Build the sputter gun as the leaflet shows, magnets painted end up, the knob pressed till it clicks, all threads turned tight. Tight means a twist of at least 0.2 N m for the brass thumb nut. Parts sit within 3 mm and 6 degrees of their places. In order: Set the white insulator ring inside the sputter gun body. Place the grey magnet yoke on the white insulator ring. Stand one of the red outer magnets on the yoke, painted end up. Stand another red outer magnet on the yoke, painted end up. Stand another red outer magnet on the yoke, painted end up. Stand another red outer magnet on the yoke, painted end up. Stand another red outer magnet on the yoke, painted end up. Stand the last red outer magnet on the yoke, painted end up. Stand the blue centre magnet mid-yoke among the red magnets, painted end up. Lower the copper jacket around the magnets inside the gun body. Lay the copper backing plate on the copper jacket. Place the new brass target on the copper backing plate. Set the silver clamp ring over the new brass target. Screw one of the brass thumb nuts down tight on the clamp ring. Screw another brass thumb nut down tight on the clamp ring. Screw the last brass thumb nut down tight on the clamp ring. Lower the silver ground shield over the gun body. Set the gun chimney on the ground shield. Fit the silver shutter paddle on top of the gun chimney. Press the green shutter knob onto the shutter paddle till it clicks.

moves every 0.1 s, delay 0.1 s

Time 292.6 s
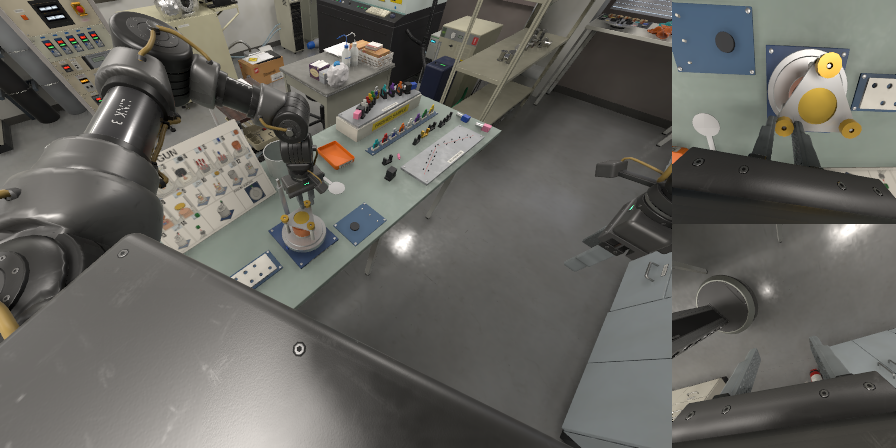C556 R615597298500600500580500561069e640509244 L475644364500600500415500447023e425540354

L501499499500499500510
L501499499500497500509
L501499499500493500500
L501499499500484500500
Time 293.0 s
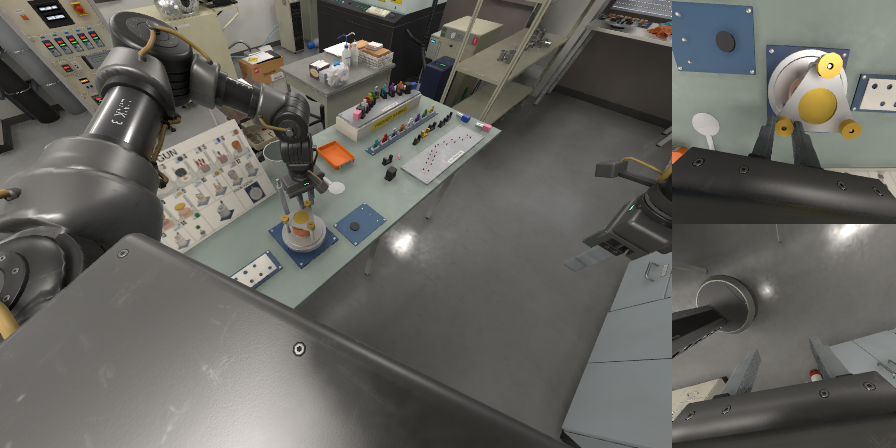C556 R615597298500600500580500561069e640509244 L475644364500600500416500446023e425540354

L501499499500474499500
L501499499500461499500
L499500500500451500500
L499500500499446500500
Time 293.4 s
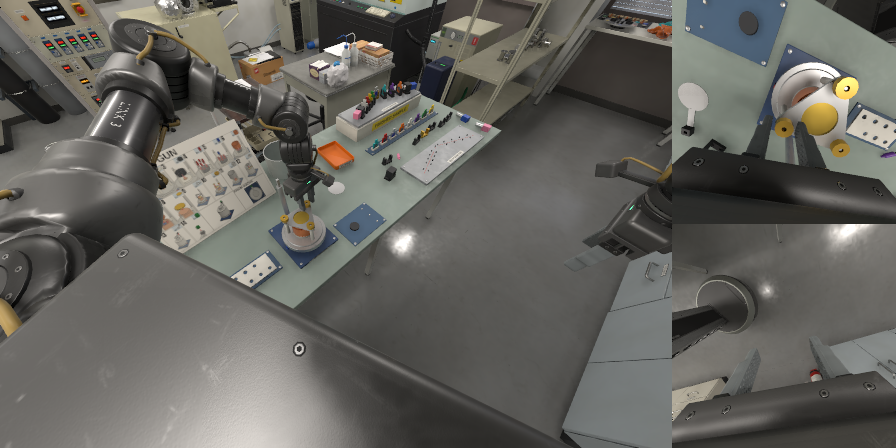C556 R615597298500600500580500561069e639509245 L475643364501600501448501415032e424542354

L500500500499445500500
L500500500500446500500
L500500500500445500500e498504500
L500500499500446500500
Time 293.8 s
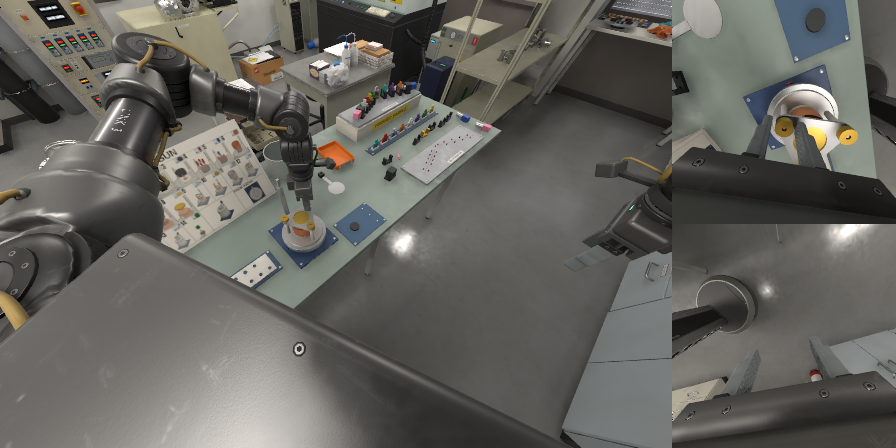C556 R615597298500600500580500561069e639509244 L476643364500600500514500401032e423546354

L500500500500445500500
L500500500500445500500
L499500500499445500500
Re500500500 L500500500500445500500e498505500
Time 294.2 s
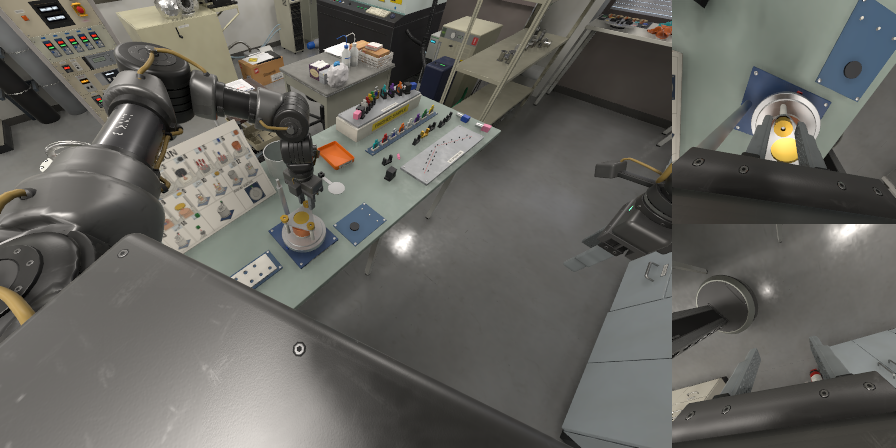C556 R615597298500600500580500561069e639509245 L475644365500600500581500441032e421549354

L500500499500445500500
L500499499500445500500
L500500500500445500500e500500500
L500500500500446500500e501495501
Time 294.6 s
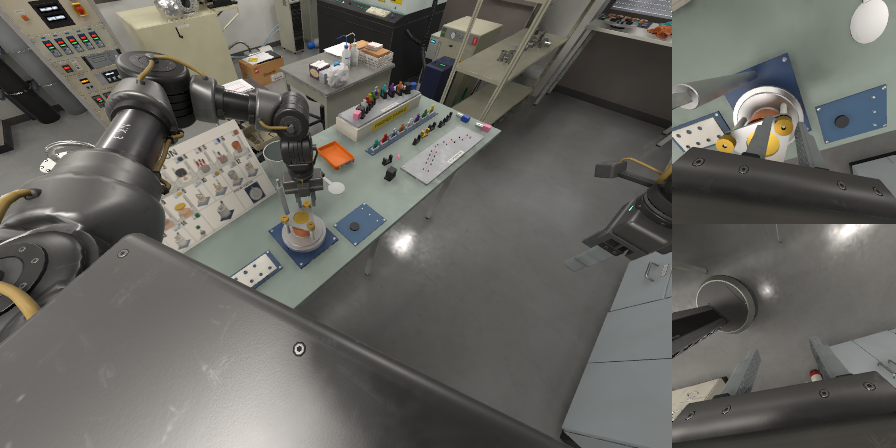C556 R615597298500600500580500561069e639509245 L475644364500600500596500527032e420551354

L500500500500445499500
L500500500500445499500
L500500500499445500500e500502501
L500500500499445500500e503493501
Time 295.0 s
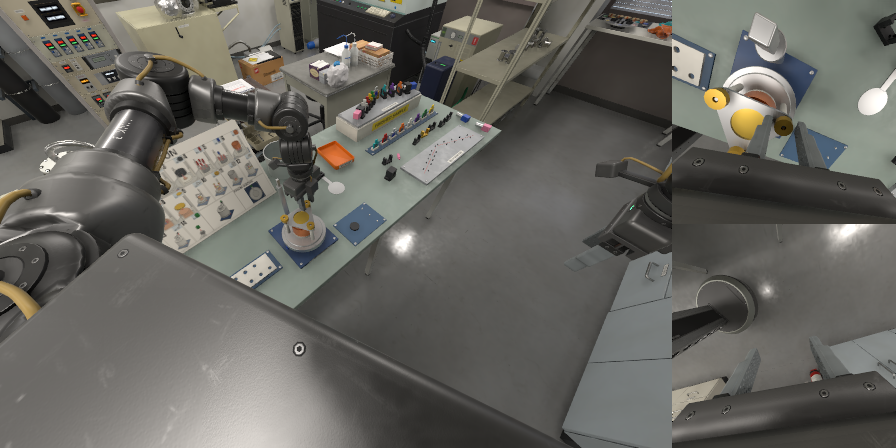C556 R615597298500600500580500561069e639509245 L475643365501600501549499587032e420551354

L500499500500445500500
L500500500500445500500
Re500500500 L500500500499446500500e499502500
L500500500499446500500e502495501
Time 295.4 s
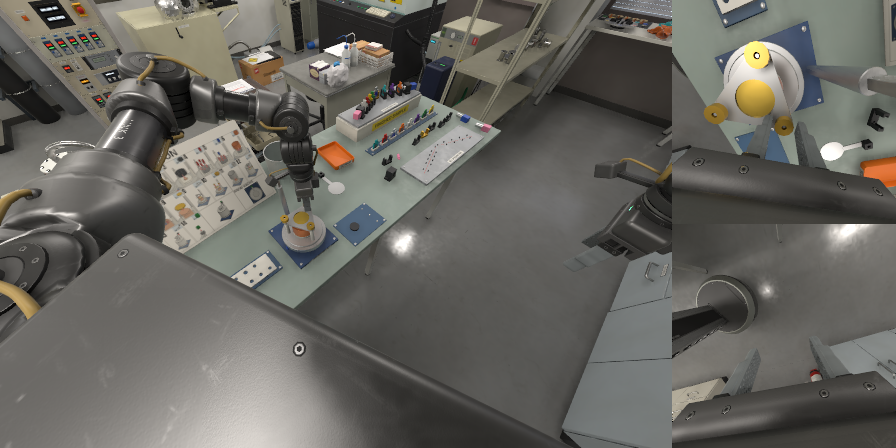C556 R615598298500600500580500561069e639509245 L475644365500600500471500596032e420552354

L500499500500447500500
L500500499500456500500e499501500
L500500499500468500480
L500499500500480500500
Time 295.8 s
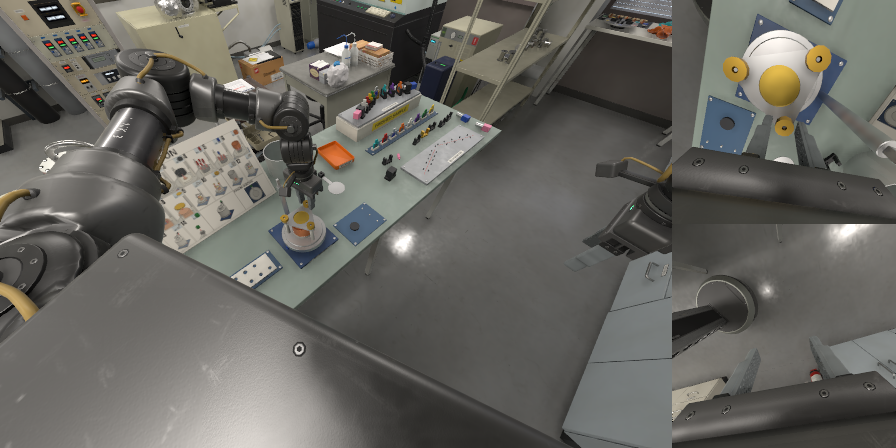C556 R615597298500600500580500561069e639509245 L475643364500600500417500555032e421550354

L500498500500489500500
L501499500500495499500
L501499500500500499500
L501499500500511500500
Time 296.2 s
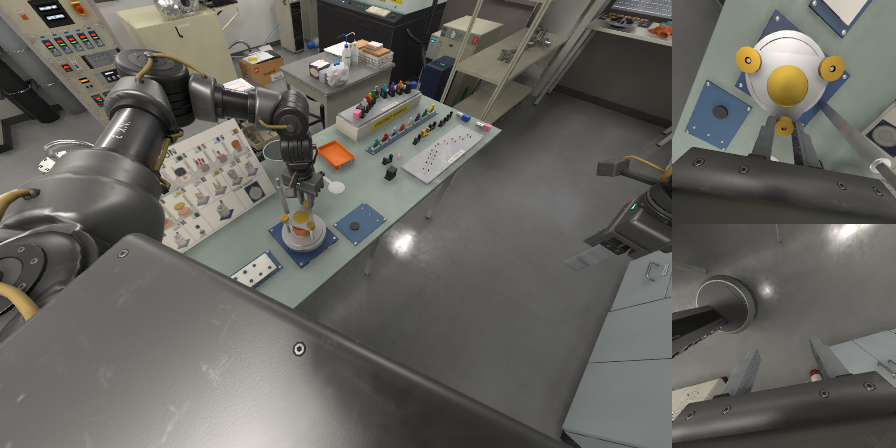C556 R615597298500600500580500561069e639509244 L475643364500600500409500542024e421551354

L500499500500523500500
L500499500500537500500e500493501
L500499500500548500500
L500499500500553500500
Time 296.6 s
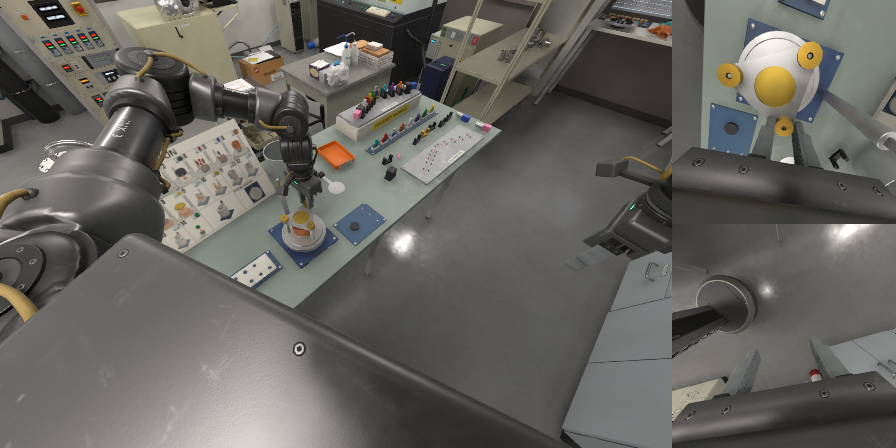C556 R615597298500600500580500561069e639510244 L475644364500600500434500575024e421551354

L500499500501553500500
L500499500501554500500e504492500
L500499500501554500500
L500498500501554500500
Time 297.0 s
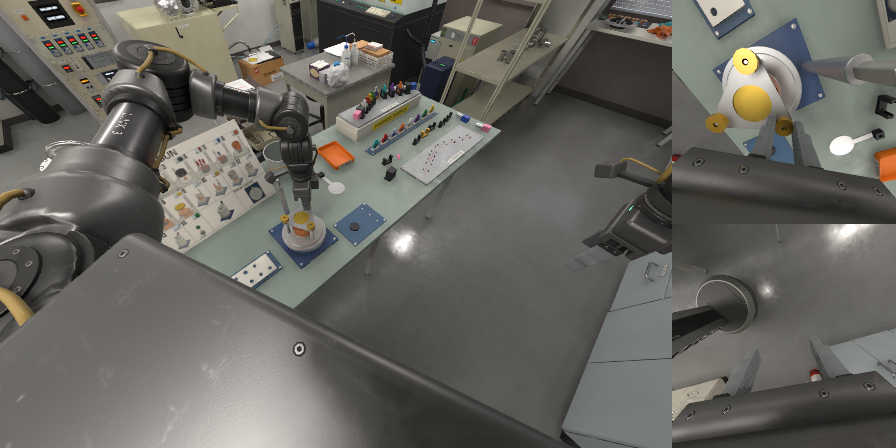C556 R615597298500600500580500561069e639509245 L475644364501600500495500600024e422548354

L500498500501555500500e504491500
L501498500501555500500
L501498500501554500500
L501498500501554500500
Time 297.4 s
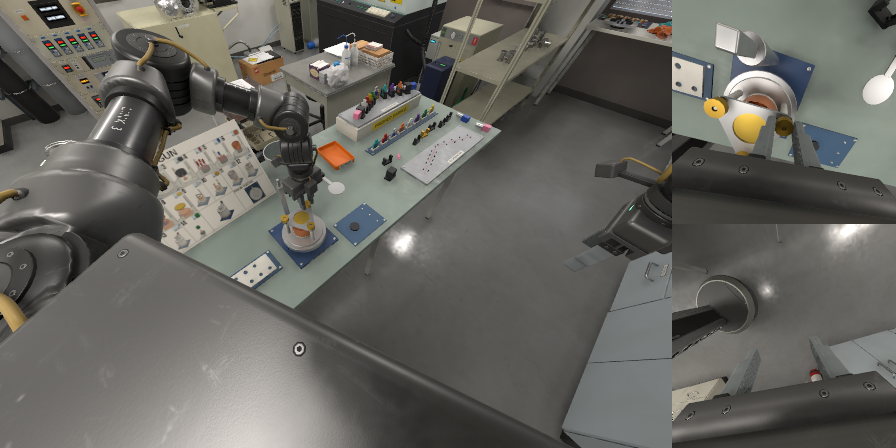C556 R615597298500600500580500561069e639509245 L475644364500600500575500567024e423545354

L501498500501554500500e503491500
L501498500501554500500
L501498500501554500500
L501498500500555500500e504492500
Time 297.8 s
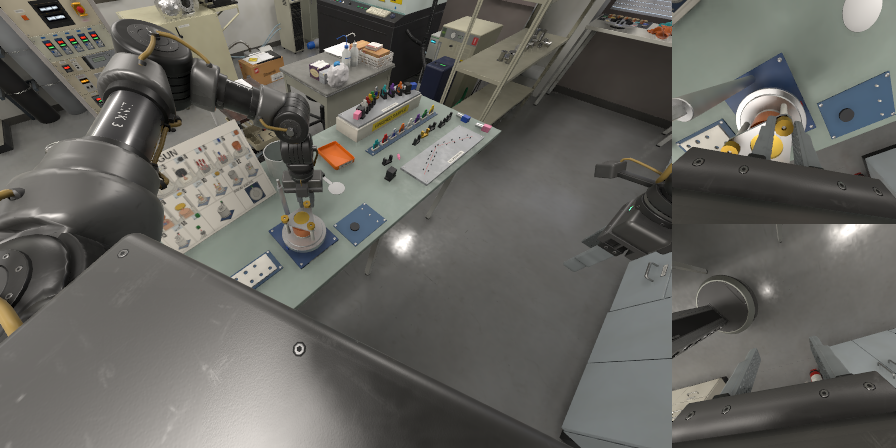C556 R615597298500600500580500561069e640509245 L475644364500600500600500495024e425542354

L501498500500555500500e501497500
L501498500501554500500
L501498500501554500500
L501498500500554500500e500500500
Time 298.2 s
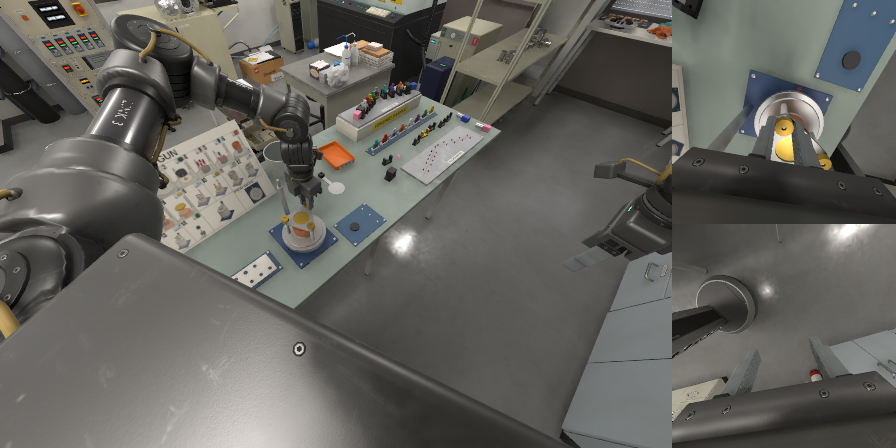C556 R615598298500600500580500561069e640509244 L475644364500600500566500425024e425541354

L501498500500554500500
L501498500501554500500
L501498500501553500500e499500500
L501498500500554500500e497505500
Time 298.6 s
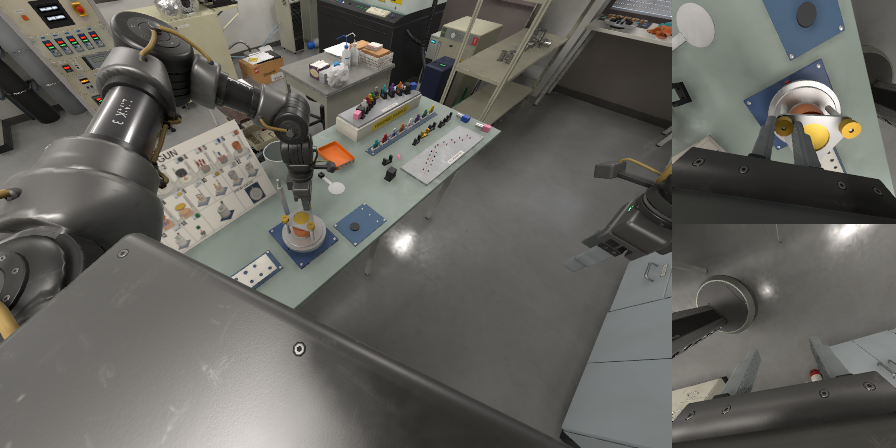C556 R615598298500600500580500561069e640509244 L475644364500600500494500400024e426540354

L501498500500552500500
L501498500500541499500
L501498500500530500500
L501498500500524500500
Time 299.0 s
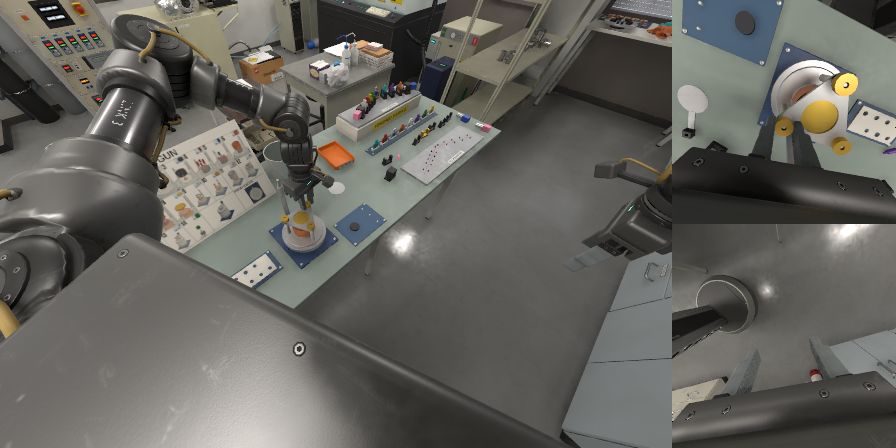C556 R615598298500600500580500561069e640509245 L475644364500600500433500426024e425541354

L501498500500521500500
L501498500500514500500
hold
hold
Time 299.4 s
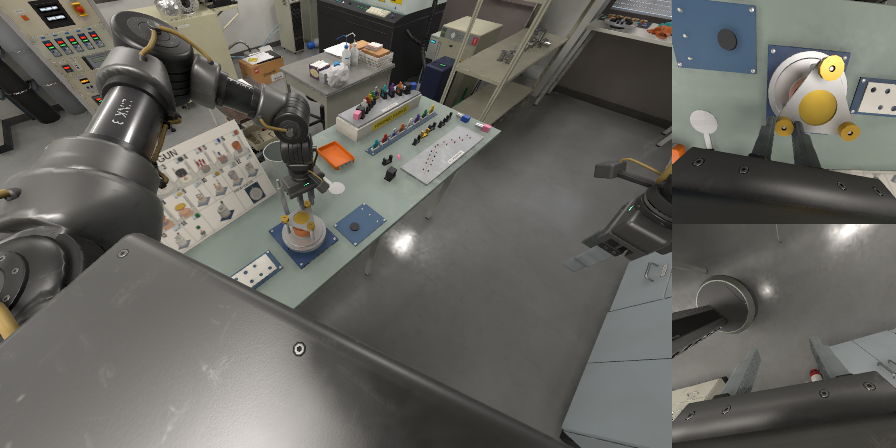C556 R615598298500600500580500561069e640509245 L475644364500600500417500444024e426540354

L501498500500501500511
hold
hold
L500499499500500500500
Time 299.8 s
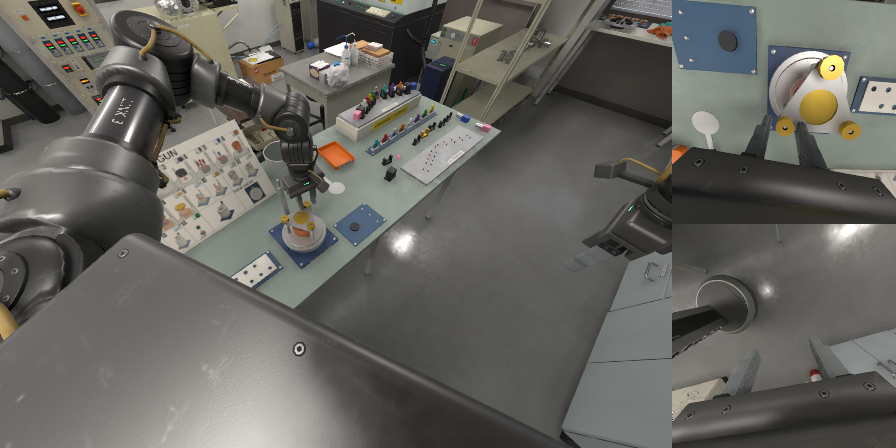C556 R615598298500600500580500561069e640509245 L476644365500600500417500444035e426540354

hold
hold
L499494500
L499487500
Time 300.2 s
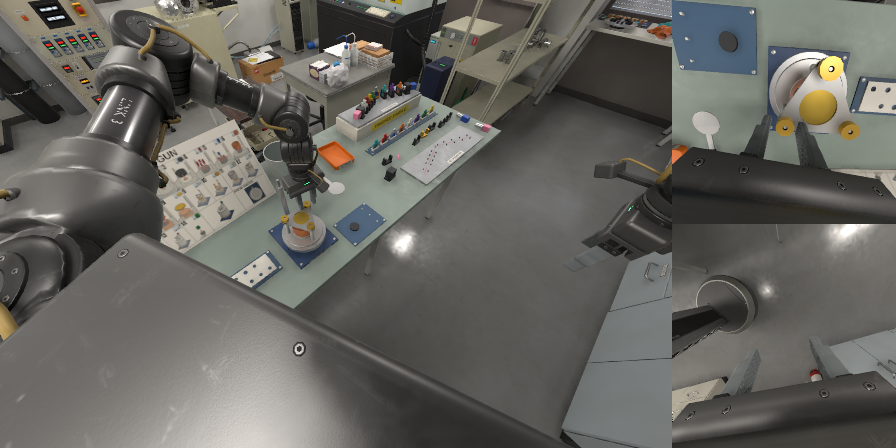C556 R615598298500600500580500561069e639509245 L476643364500600500417500444035e425540354

L500479500
L500474499
L500471499
L499472499
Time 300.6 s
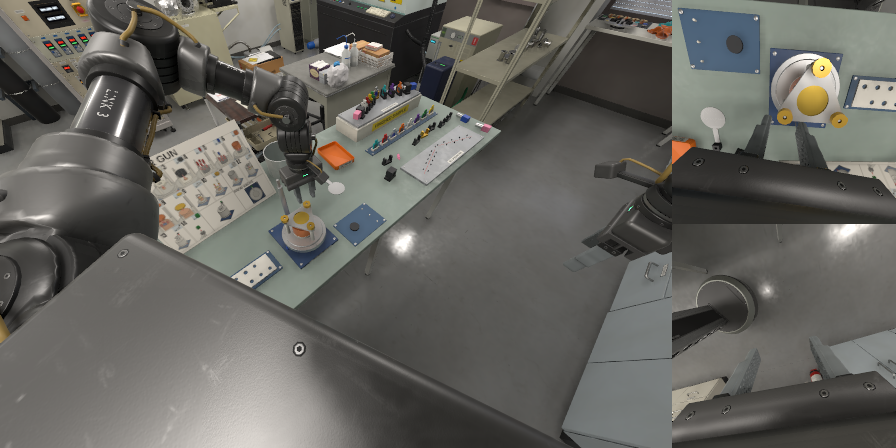C556 R615598298500600500580500561069e639509245 L476636364500600500417500444035e424535353

L500477500
L500484500
L500491500
hold
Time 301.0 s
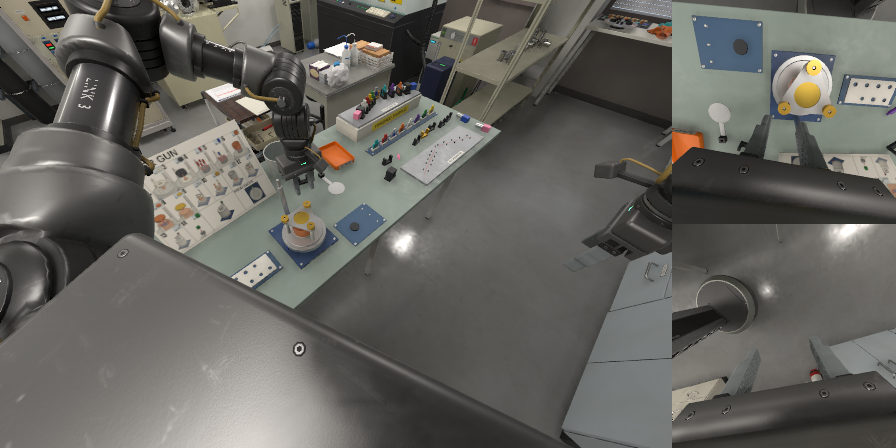C556 R615598298500600500580500561069e639509245 L475625364500600500417500444035e422529352

hold
hold
B504500500
B514500500
B529500500
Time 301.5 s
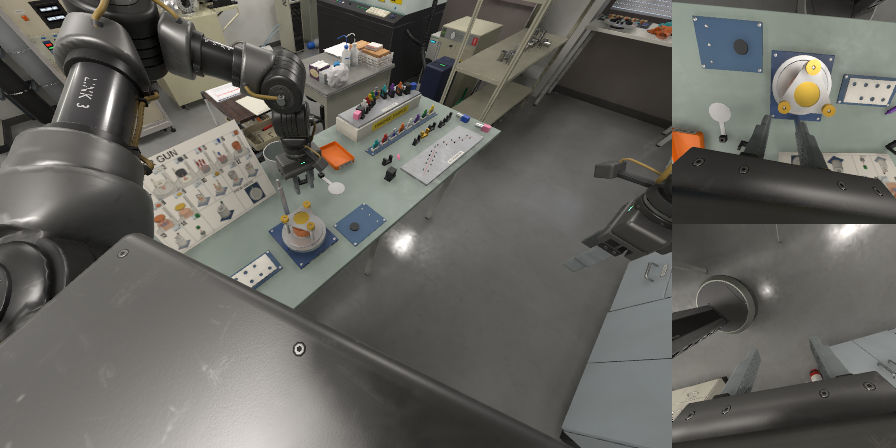C556 R615597298500600500580500561069e640509245 L475625365500600500417500444035e422529352

B543500501
B551500501
B554500502
B553500501
